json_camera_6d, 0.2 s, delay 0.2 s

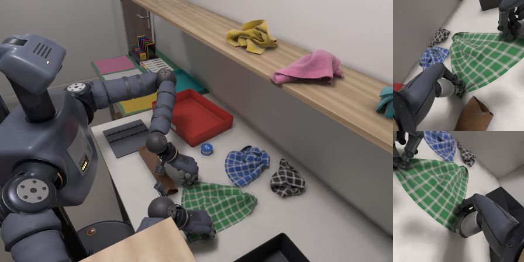R 0 328 823, -1 78 62, 93 -22 30, 28, tips 14 25 124, 21 68 125, 4 67 125, -13 69 121, -27 71 109. L -34 202 974, -2 78 62, -100 0 -3, 0, tips 13 -42 125, 24 -46 124, 6 -51 127, -10 -43 56, -22 -42 51. Base. Camera 1588, 1 -78 -62
{"right": {"position": [0.000, 0.328, 0.823], "rotation": [-0.371, -0.579, 0.726, 0.928, -0.222, 0.298], "gripper": 0.028, "thumb": [0.014, 0.025, 0.124], "index": [0.021, 0.068, 0.125], "middle": [0.004, 0.067, 0.125], "ring": [-0.013, 0.069, 0.121], "little": [-0.027, 0.071, 0.109]}, "left": {"position": [-0.034, 0.202, 0.974], "rotation": [0.020, 0.622, -0.783, -1.000, -0.003, -0.028], "gripper": 0.000, "thumb": [0.013, -0.042, 0.125], "index": [0.024, -0.046, 0.124], "middle": [0.006, -0.051, 0.127], "ring": [-0.010, -0.043, 0.056], "little": [-0.022, -0.042, 0.051]}, "base": [0.000, 0.000, 0.000]}

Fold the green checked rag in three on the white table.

{"right": {"position": [0.000, 0.331, 0.825], "rotation": [-0.371, -0.578, 0.727, 0.928, -0.222, 0.298], "gripper": 0.028, "thumb": [0.015, 0.025, 0.124], "index": [0.021, 0.068, 0.125], "middle": [0.004, 0.068, 0.125], "ring": [-0.013, 0.069, 0.122], "little": [-0.027, 0.070, 0.109]}, "left": {"position": [-0.034, 0.202, 0.974], "rotation": [0.016, 0.622, -0.783, -1.000, -0.006, -0.025], "gripper": 0.000, "thumb": [0.020, -0.082, 0.106], "index": [0.017, -0.030, 0.116], "middle": [0.004, -0.032, 0.114], "ring": [-0.011, -0.043, 0.056], "little": [-0.021, -0.042, 0.050]}, "base": [0.000, 0.000, 0.000]}
